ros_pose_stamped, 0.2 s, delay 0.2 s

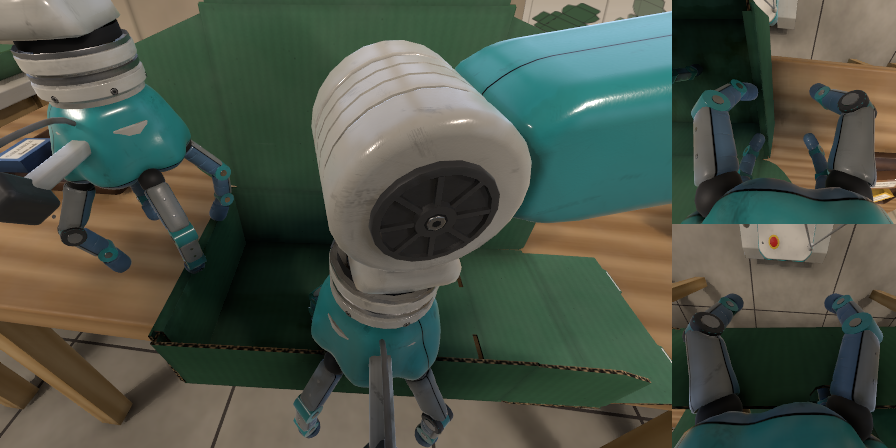R 284 -2 771, 6 0 -100, 67 75 4, 110, tips 0 -61 123, 61 0 123, 0 62 123, -62 0 123. L 349 182 850, 2 -2 -100, -76 65 -3, 74, tips 0 44 123, 44 0 122, 0 -43 121, -44 0 123. Base. Head 7 42. Camera 156 10 1050, 74 9 -67, 12 -99 0
right_pose: {position: {x: 0.2835, y: -0.0017, z: 0.7715}, orientation: {x: 0.357, y: 0.934, z: 0.012, w: 0.026}}
right_gripper: {position: 0.1101}
right_thumb: {thumb_x: 0.0000, thumb_y: -0.0612, thumb_z: 0.1235}
right_index: {index_x: 0.0612, index_y: 0.0000, index_z: 0.1235}
right_middle: {middle_x: 0.0000, middle_y: 0.0624, middle_z: 0.1230}
right_ring: {ring_x: -0.0615, ring_y: 0.0000, ring_z: 0.1229}
left_pose: {position: {x: 0.3491, y: 0.1817, z: 0.8495}, orientation: {x: -0.416, y: 0.909, z: -0.014, w: 0.004}}
left_gripper: {position: 0.0738}
left_thumb: {thumb_x: 0.0000, thumb_y: 0.0440, thumb_z: 0.1233}
left_index: {index_x: 0.0442, index_y: 0.0000, index_z: 0.1219}
left_middle: {middle_x: 0.0000, middle_y: -0.0431, middle_z: 0.1212}
left_ring: {ring_x: -0.0445, ring_y: 0.0000, ring_z: 0.1231}
base: {forward: 0.0000, left: 0.0000, turn_left: 0.000}
head: {pan: 0.122, tilt: 0.731}

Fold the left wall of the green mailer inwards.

right_pose: {position: {x: 0.2844, y: -0.0057, z: 0.7578}, orientation: {x: 0.361, y: 0.933, z: 0.003, w: 0.000}}
right_gripper: {position: 0.1113}
right_thumb: {thumb_x: 0.0000, thumb_y: -0.0622, thumb_z: 0.1235}
right_index: {index_x: 0.0610, index_y: 0.0000, index_z: 0.1237}
right_middle: {middle_x: 0.0000, middle_y: 0.0624, middle_z: 0.1240}
right_ring: {ring_x: -0.0590, ring_y: 0.0000, ring_z: 0.1250}
left_pose: {position: {x: 0.3489, y: 0.1831, z: 0.8467}, orientation: {x: -0.420, y: 0.908, z: 0.004, w: 0.002}}
left_gripper: {position: 0.0768}
left_thumb: {thumb_x: 0.0000, thumb_y: 0.0445, thumb_z: 0.1236}
left_index: {index_x: 0.0434, index_y: 0.0000, index_z: 0.1231}
left_middle: {middle_x: 0.0000, middle_y: -0.0461, middle_z: 0.1253}
